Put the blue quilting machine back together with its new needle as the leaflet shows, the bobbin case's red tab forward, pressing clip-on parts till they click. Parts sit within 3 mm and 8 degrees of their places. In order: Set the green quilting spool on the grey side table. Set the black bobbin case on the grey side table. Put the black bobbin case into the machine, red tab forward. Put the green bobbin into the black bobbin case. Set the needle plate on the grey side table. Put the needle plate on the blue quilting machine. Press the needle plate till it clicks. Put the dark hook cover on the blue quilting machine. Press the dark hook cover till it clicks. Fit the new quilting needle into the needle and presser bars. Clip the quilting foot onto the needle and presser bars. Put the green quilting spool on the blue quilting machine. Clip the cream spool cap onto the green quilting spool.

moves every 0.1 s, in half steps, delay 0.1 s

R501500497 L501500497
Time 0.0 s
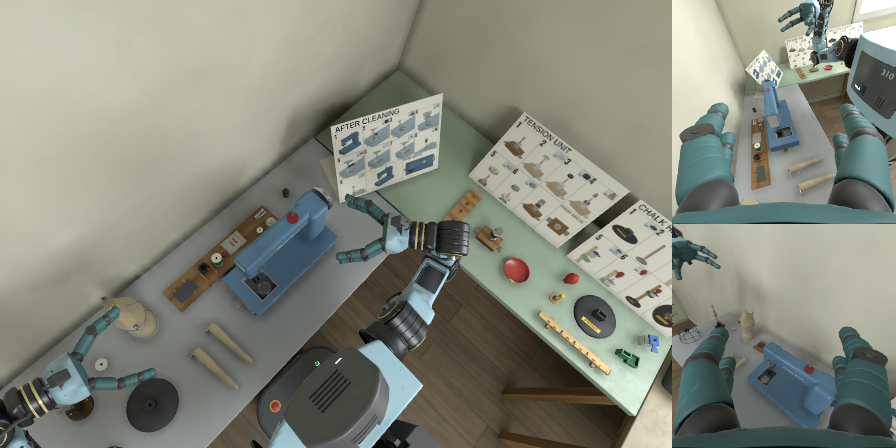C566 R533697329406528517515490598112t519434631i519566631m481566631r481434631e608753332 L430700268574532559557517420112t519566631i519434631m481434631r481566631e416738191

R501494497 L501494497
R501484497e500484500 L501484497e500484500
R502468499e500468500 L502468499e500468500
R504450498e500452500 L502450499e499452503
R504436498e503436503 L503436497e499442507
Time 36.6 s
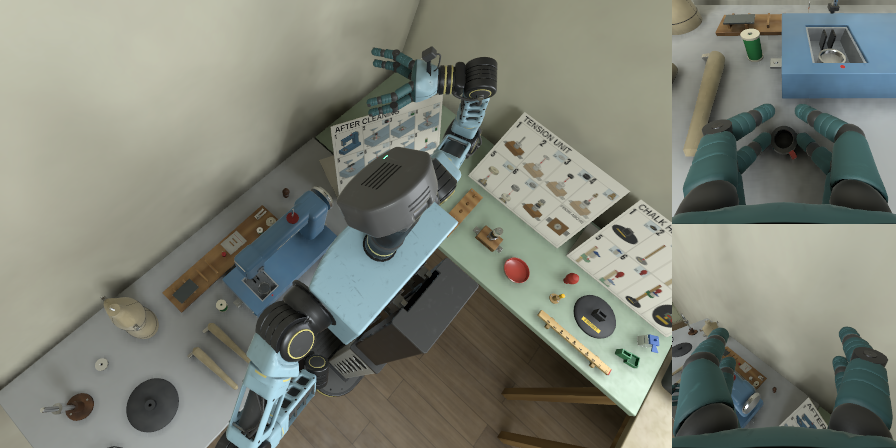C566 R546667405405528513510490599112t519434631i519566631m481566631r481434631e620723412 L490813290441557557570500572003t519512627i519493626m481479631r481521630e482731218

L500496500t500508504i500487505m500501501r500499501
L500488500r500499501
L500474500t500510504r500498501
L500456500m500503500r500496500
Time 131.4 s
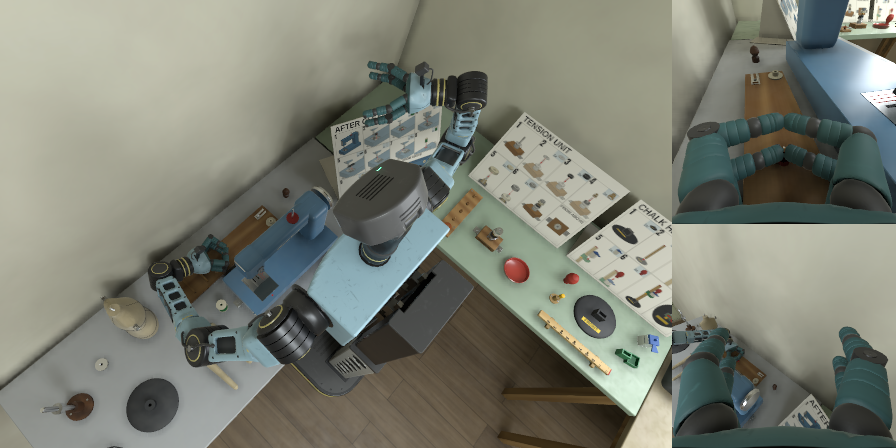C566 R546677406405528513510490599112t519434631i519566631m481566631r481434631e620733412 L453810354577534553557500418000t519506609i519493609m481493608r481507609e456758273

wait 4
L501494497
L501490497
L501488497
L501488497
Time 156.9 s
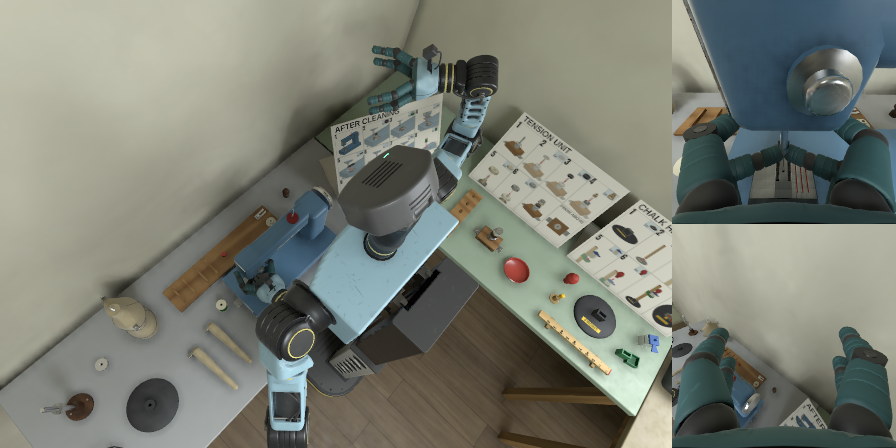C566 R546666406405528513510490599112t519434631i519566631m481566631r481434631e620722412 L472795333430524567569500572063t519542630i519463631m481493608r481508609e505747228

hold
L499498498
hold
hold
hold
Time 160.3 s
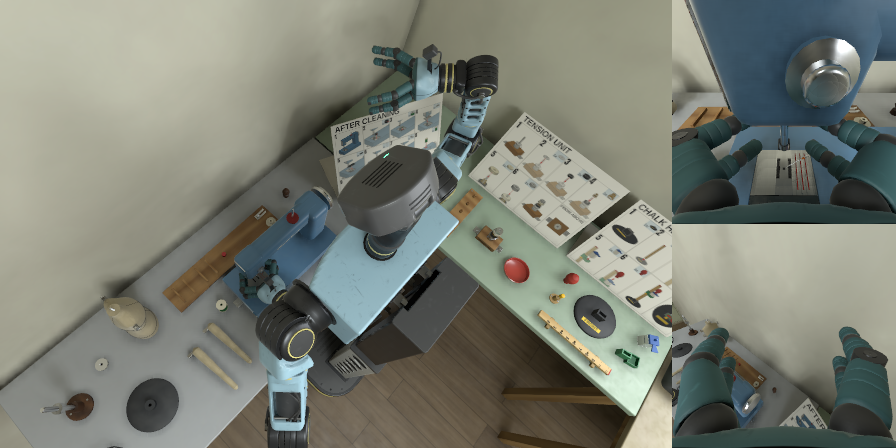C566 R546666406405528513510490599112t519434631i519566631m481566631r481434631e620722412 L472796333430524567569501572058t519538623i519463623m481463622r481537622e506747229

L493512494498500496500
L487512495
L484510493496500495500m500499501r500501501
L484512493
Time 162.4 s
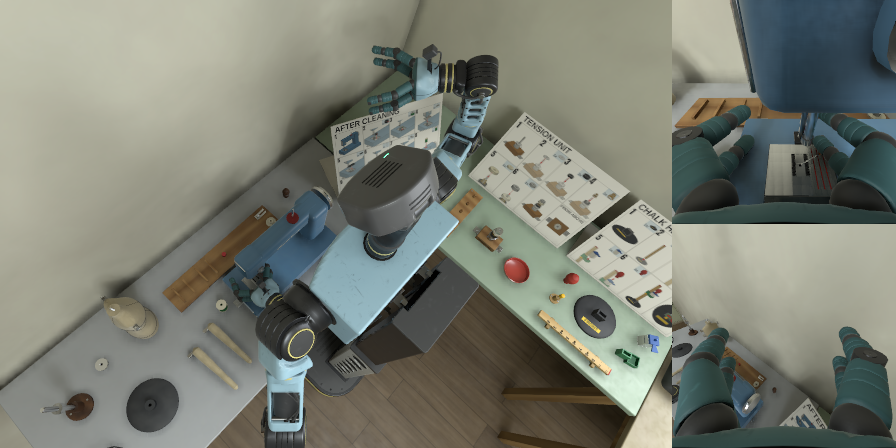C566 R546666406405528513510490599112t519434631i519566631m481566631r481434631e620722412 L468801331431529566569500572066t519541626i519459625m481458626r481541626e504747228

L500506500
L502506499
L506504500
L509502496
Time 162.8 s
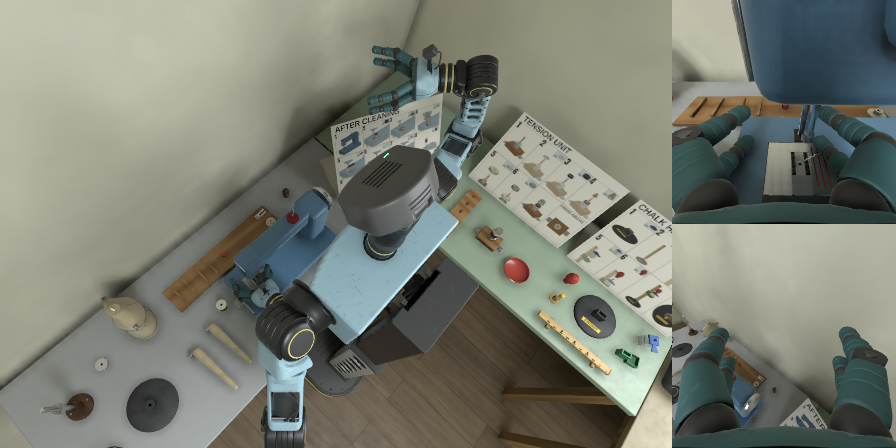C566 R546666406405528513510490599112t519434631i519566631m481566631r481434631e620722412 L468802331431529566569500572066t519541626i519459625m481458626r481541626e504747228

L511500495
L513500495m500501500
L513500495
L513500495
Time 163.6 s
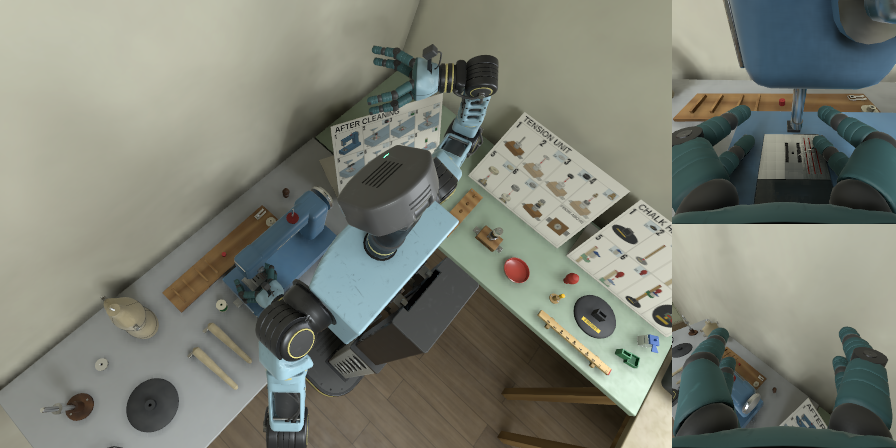C566 R546666406405528513510490599112t519434631i519566631m481566631r481434631e620722412 L472801330431529566569499572066t519541626i519459625m481459626r481541626e505746228

L509502490
L509502490
L509502490
L508502488r500499500
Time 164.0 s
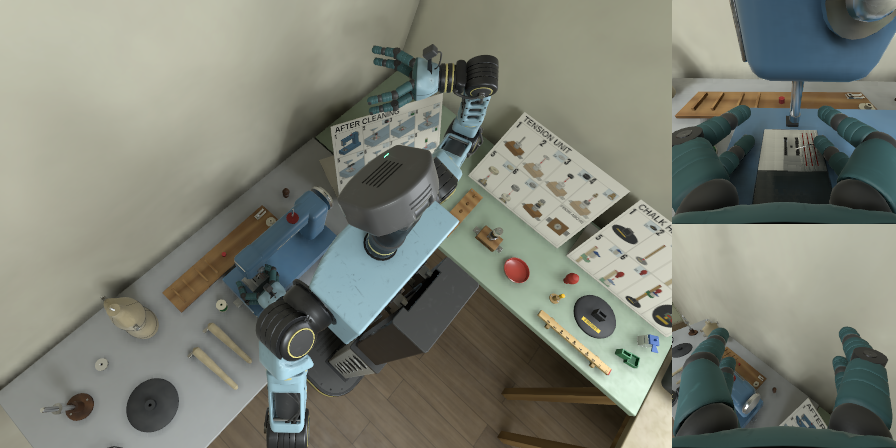C566 R546666406405528513510490599112t519434631i519566631m481566631r481434631e620722412 L473801329431529566569499572066t519541626i519459625m481459626r481542626e505746227

L508502488
hold
L502500495
hold
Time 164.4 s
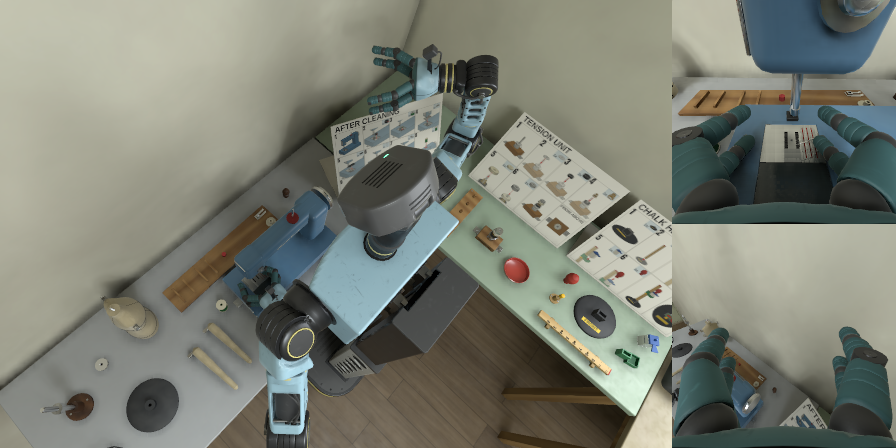C566 R546666406405528513510490599112t519434631i519566631m481566631r481434631e620722412 L474802327431529566569499572066t519541626i519459625m481459626r481541626e505745226

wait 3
Lm500499500
hold
hold
L500500496
hold
L499498492
L494500490
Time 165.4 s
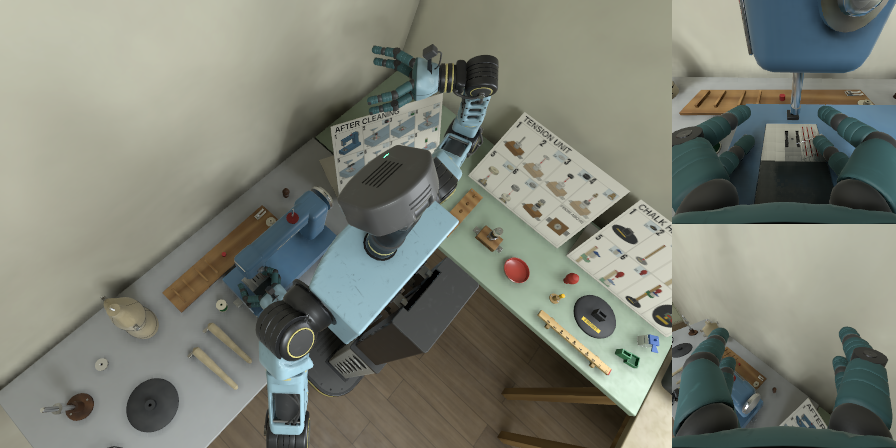C566 R546666406405528513510490599112t519434631i519566631m481566631r481434631e620722412 L474801327431529566569499572066t519541626i519459625m481459626r481541626e505745226

L488500487
L487502488
L485502491
L487502495
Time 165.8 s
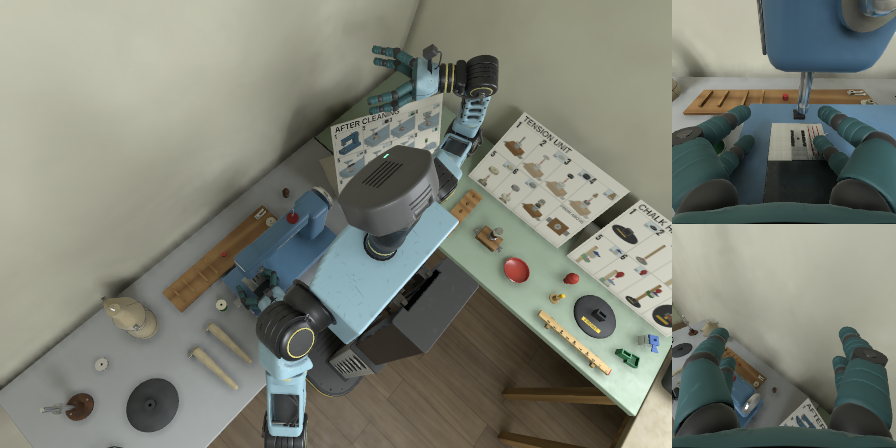C566 R546666406405528513510490599112t519434631i519566631m481566631r481434631e620722412 L473802325431529566569500572066t519541626i519459625m481459626r481541626e504744225

L488502498m500501500
L491502499m500500499
L492500501m500499500
L490500502m500499500
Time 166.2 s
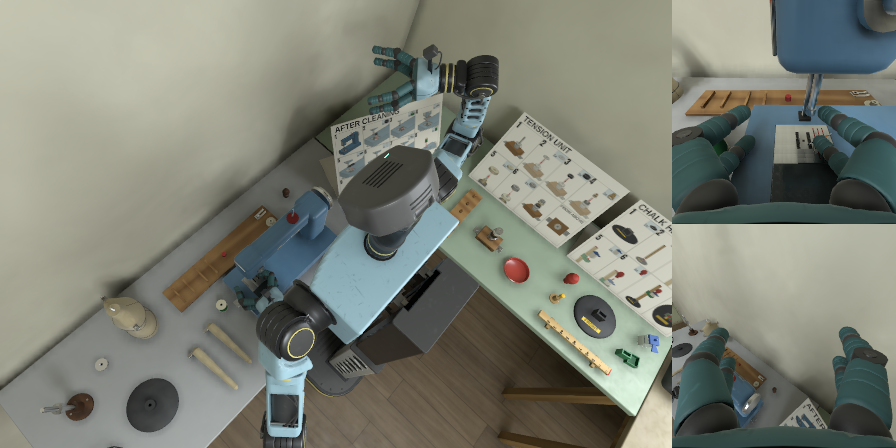C566 R546666406405528513510490599112t519434631i519566631m481566631r481434631e620722412 L472802325431529566569500572066t519541626i519459625m481460625r481541626e504744225

L490500502
L490502502
L491502504
L491500504m500499501
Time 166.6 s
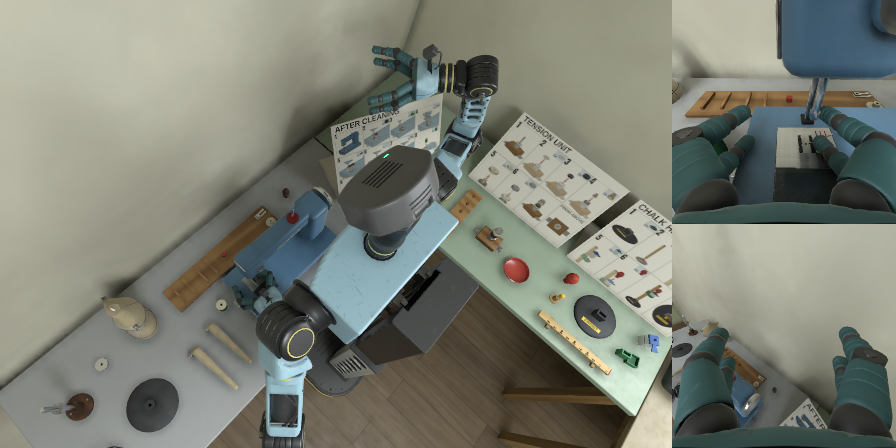C566 R546666406405528513510490599112t519434631i519566631m481566631r481434631e620722412 L470802325431529566569500572066t519541626i519459625m481459625r481541626e503744225

L491500506
L491500506
L493502505r500499500
L493502505
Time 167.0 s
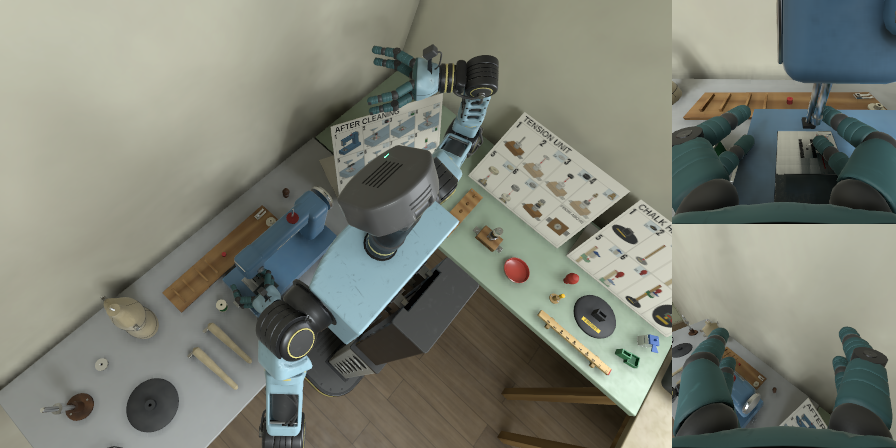C566 R546666406405528513510490599112t519434631i519566631m481566631r481434631e620722412 L469802326431529566569500572066t519541626i519459625m481458626r481541626e503744226

hold
hold
hold
hold
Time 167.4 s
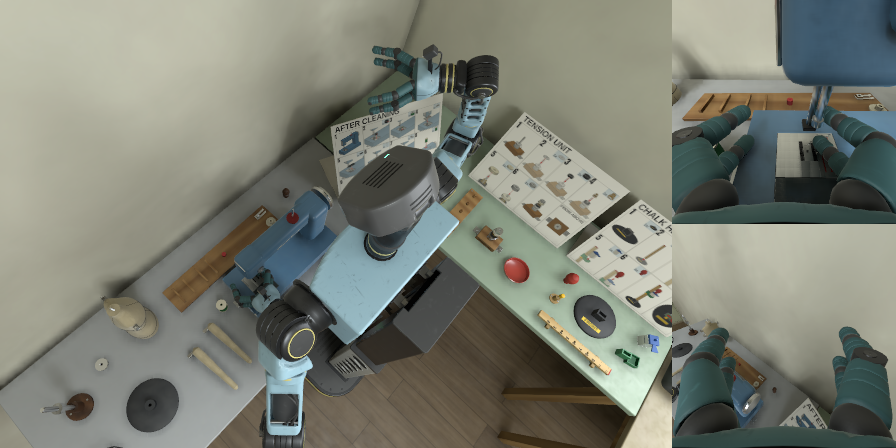C566 R546666405405528513510490599112t519434631i519566631m481566631r481434631e620722412 L469802327431529566569500572066t519541626i519459625m481458626r481541626e503745226

Lm500501500
hold
hold
hold
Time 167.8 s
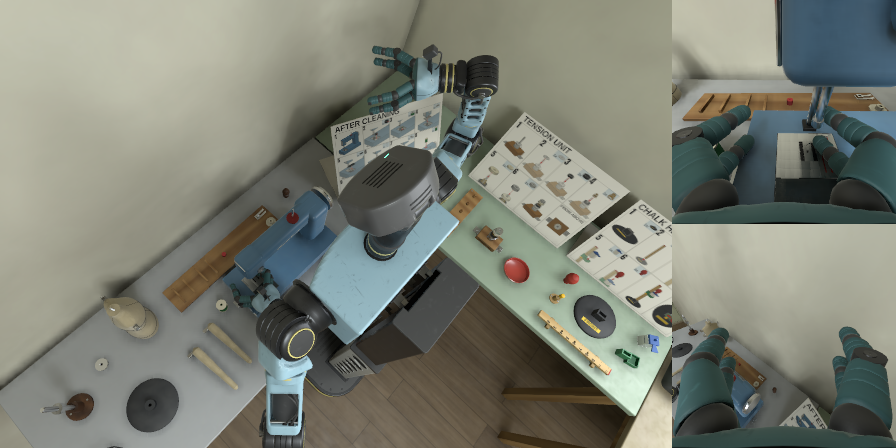C566 R546666406405528513510490599112t519434631i519566631m481566631r481434631e620722412 L469802327431529566569500572066t519541626i519459625m481458626r481541626e503745226

hold
Lm500501499
L500500500
L500496500
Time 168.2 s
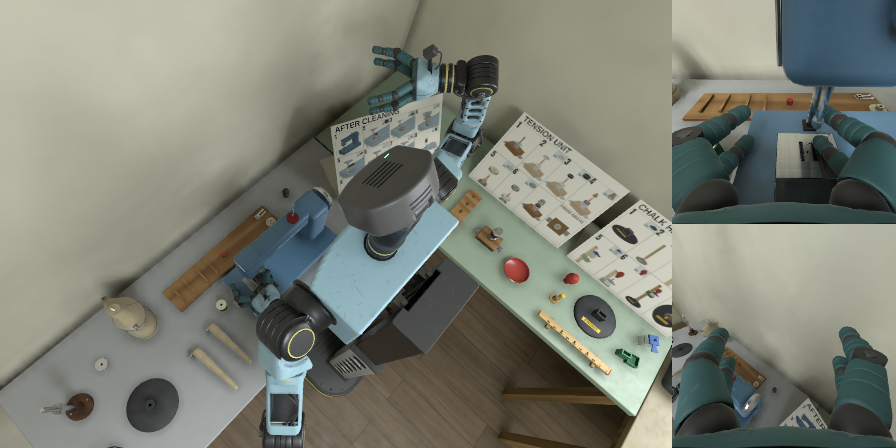C566 R546666406405528513510490599112t519434631i519566631m481566631r481434631e620722412 L469802327431529566569500572066t519541626i519459625m481459626r481541626e503745226

L499492507m500501500
L489492526r500501500
L481494542
L481502538
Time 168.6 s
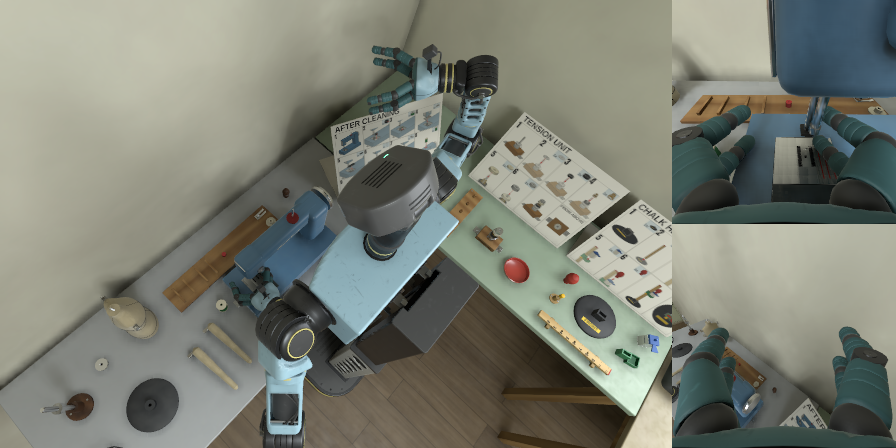C566 R546666406405528513510490599112t519434631i519566631m481566631r481434631e620722412 L468801329431529566569500572066t519541626i519459625m481459625r481541626e503745226

L488506522m500499500
L495508509500500500500
L500506500
L507504495e496500502
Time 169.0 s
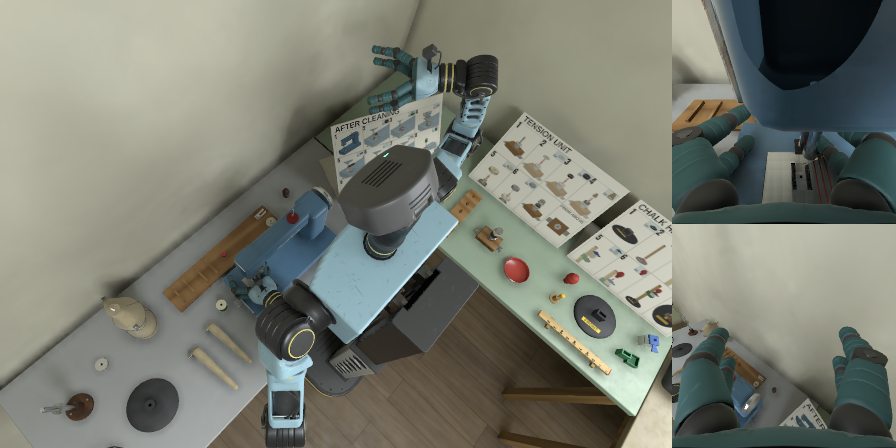C566 R546666406405528513510490599112t519434631i519566631m481566631r481434631e620722412 L466802333431529566569500572066t519541626i519459625m481459625r481541626e504748230

L514502492e497496499
L520500492
L522500491
L522500491m500501501
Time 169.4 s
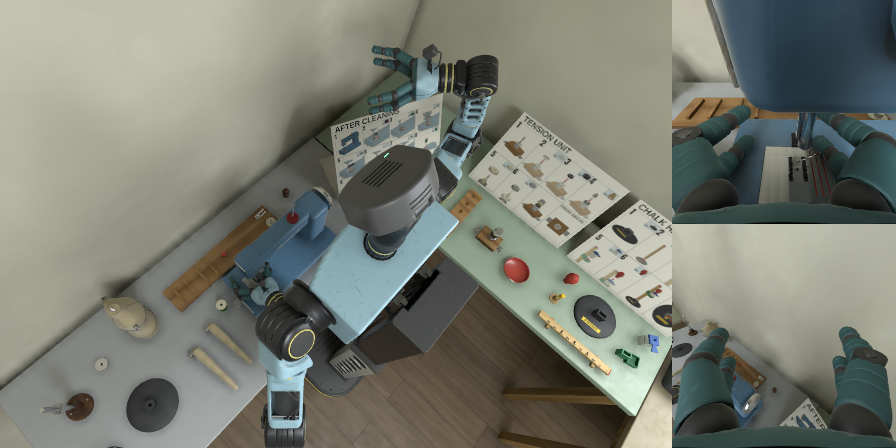C566 R546666406405528513510490599112t519434631i519566631m481566631r481434631e620722412 L468802332431529566569500572066t519541626i519459625m481458625r481541626e504748230

L522502491
L522502491
L520500492
L515496494
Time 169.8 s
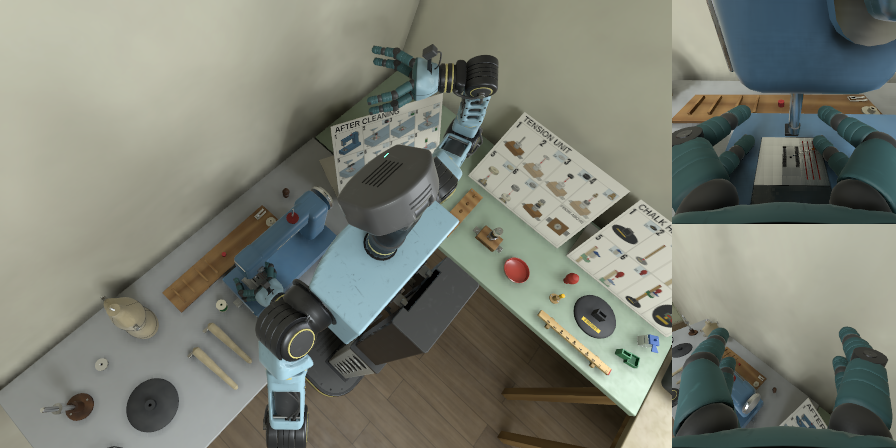C566 R546666406405528513510490599112t519434631i519566631m481566631r481434631e620722412 L472801331431529566569499572066t519541626i519459625m481459626r481541626e505747229

L504494494
L481492490
L464496486
L467502488
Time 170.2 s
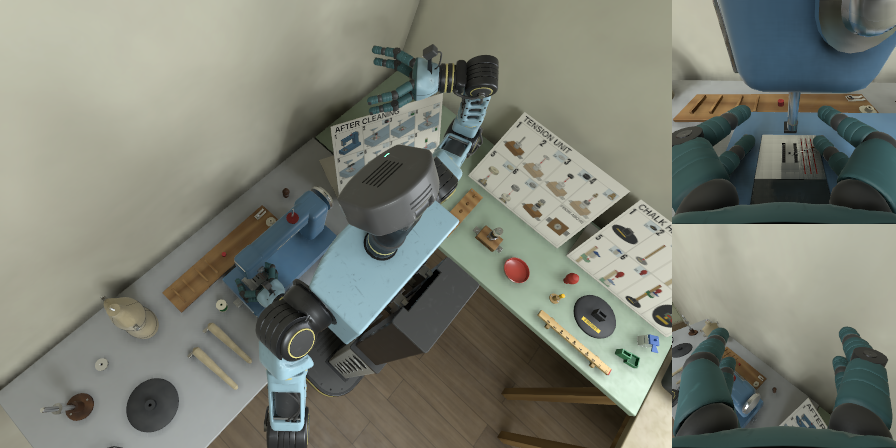C566 R546666406405528513510490599112t519434631i519566631m481566631r481434631e620722412 L470801330431529566569500572066t519541626i519459625m481459626r481541626e504746228

L479506491
L492508497
L499506498
L507504497
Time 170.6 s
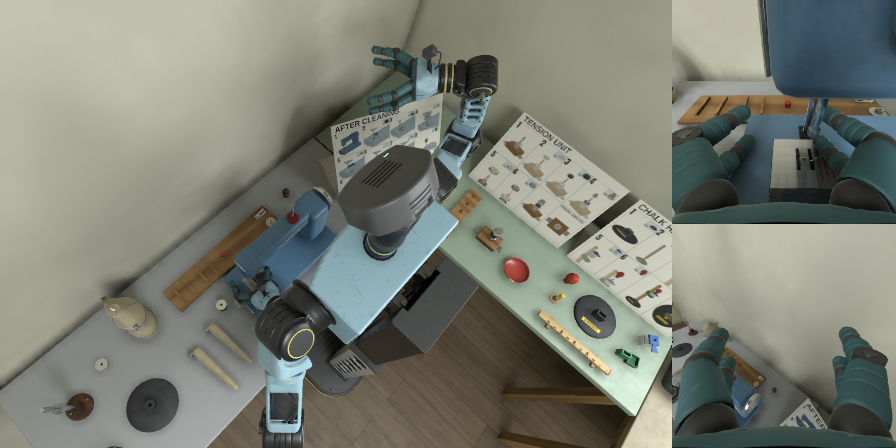C566 R546666406405528513510490599112t519434631i519566631m481566631r481434631e620722412 L468801329431529566569500572066t519541626i519459625m481459626r481541626e503746227

L515502494m500500499
L520502492
L522502491m500500499
L524500490
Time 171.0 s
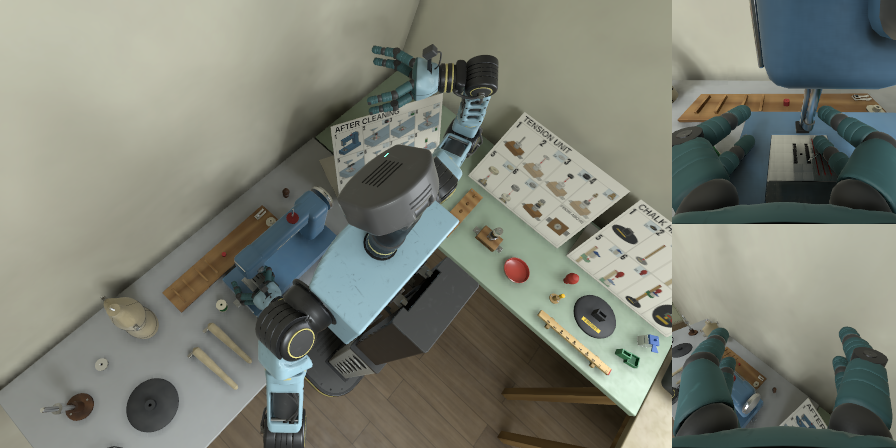C566 R546666406405528513510490599112t519434631i519566631m481566631r481434631e620722412 L470802328431529566569500572066t519541626i519459625m481459626r481541626e504746227

L524500490
L524500490
L522502491
hold
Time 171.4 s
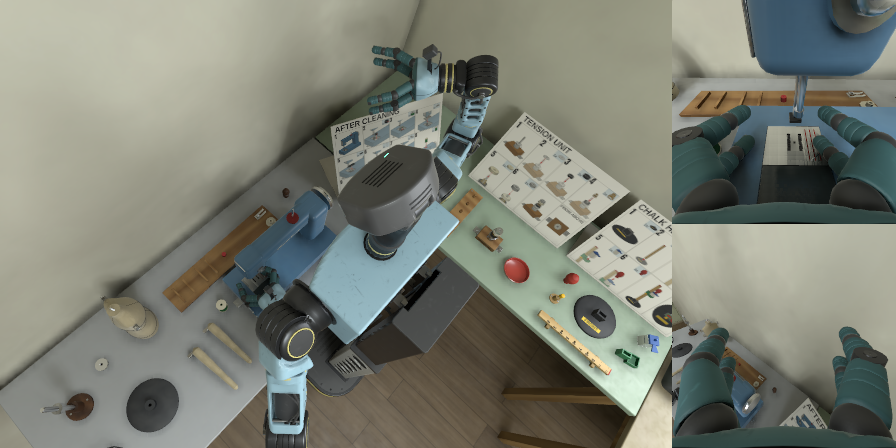C566 R546666406405528513510490599112t519434631i519566631m481566631r481434631e620722412 L474802327431529566569500572066t519541626i519459625m481459625r481541626e505745227

Lr500499500
hold
hold
Lm500500501r500501500
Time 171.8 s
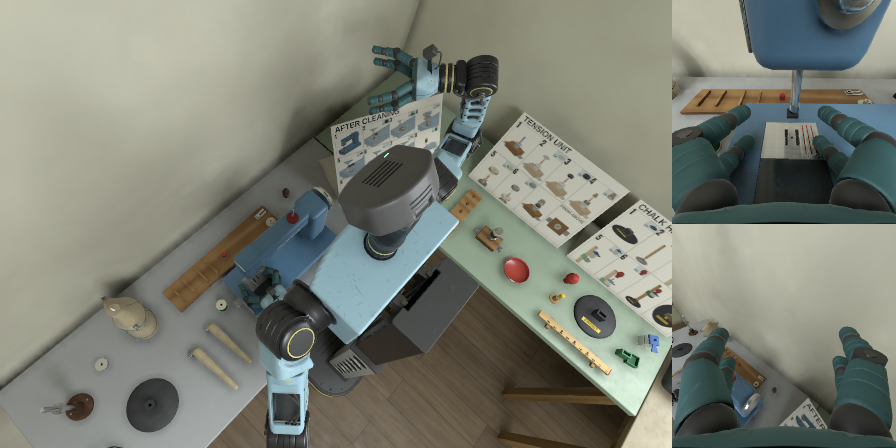C566 R546666406405528513510490599112t519434631i519566631m481566631r481434631e620722412 L475802327431529566569500572066t519541626i519459625m481459625r481541626e506745226

hold
L501500497
hold
hold
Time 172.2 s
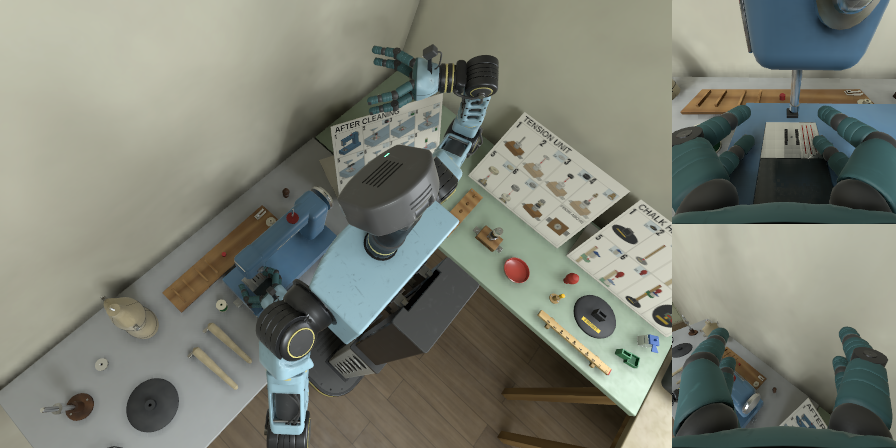C566 R546666406405528513510490599112t519434631i519566631m481566631r481434631e620722412 L475802327431529566569500572066t519541626i519459625m481459626r481541626e506745226

hold
hold
hold
hold
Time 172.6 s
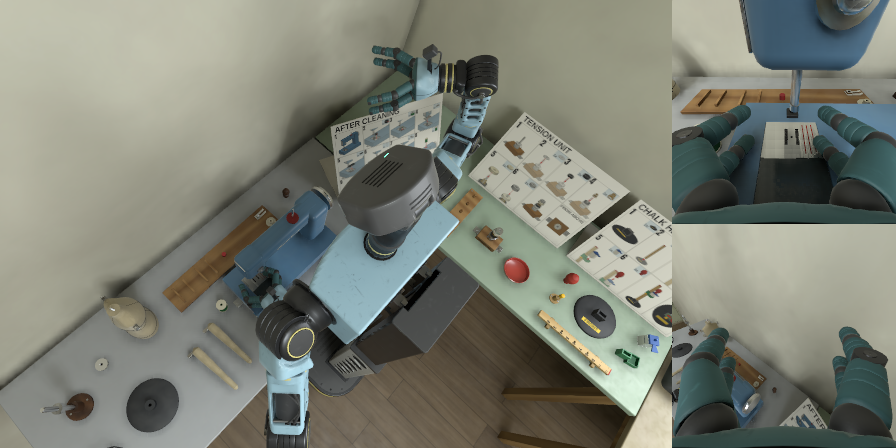C566 R546666406405528513510490599112t519434631i519566631m481566631r481434631e620722412 L475802327431529566569500572066t519541626i519459625m481459626r481541626e506744226

hold
L500496500m500501499
L500492500
L507492506496500495500
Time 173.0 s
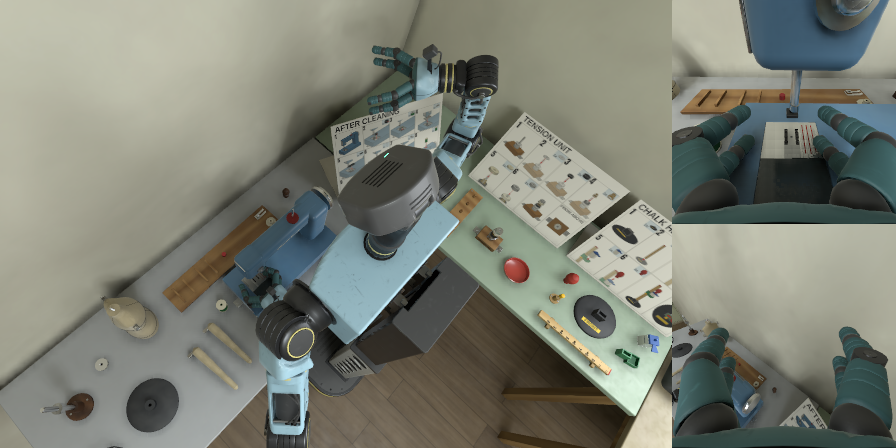C566 R546666406405528513510490599112t519434631i519566631m481566631r481434631e620722412 L475801327431529566569500572066t519541626i519459625m481459626r481541626e506744226

L513494512493500492500
L513500512493500492500m500499500
L507504508
hold
